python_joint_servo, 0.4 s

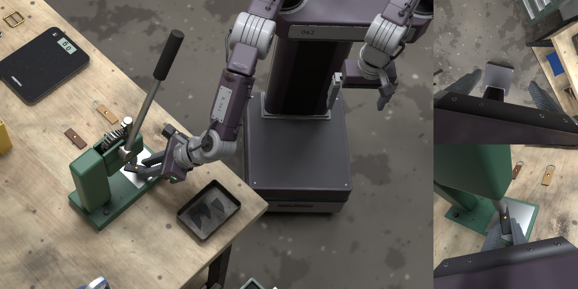R joints 20 74 57 -53 56 -64, 494 -528 47, -13 -66 -74, -98 19 0, 23. L joints -32 28 86 0 66 32, 406 -29 236, 0 0 -100, 0 -100 0, 110. Torso joints 767. Camera 1239 -423 1528, -48 4 -87, 0 100 5
right.servo_j([0.346, 1.286, 1.001, -0.933, 0.971, -1.124])
right.gripper.move(0.023)
left.servo_j([-0.558, 0.486, 1.507, 0.000, 1.150, 0.557])
left.gripper.move(0.110)
torso.move(0.767)

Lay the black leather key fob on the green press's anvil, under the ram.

right.servo_j([0.344, 1.283, 1.002, -0.931, 0.972, -1.123])
right.gripper.move(0.055)
left.servo_j([-0.558, 0.485, 1.508, 0.000, 1.149, 0.558])
